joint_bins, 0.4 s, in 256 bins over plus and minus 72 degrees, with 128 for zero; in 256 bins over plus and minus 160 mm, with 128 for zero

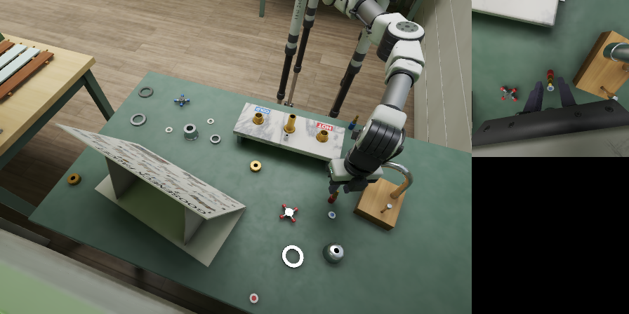R joints -44 94 92 49 85 91 146, 885 226 79, 0 -1 -100, -49 87 -1, 30. Torso joints 591. Base. Camera 1284 115 719, -48 -24 -84, -44 90 0

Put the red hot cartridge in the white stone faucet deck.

128 124 130 129 130 123 128 0 128 128 128 128
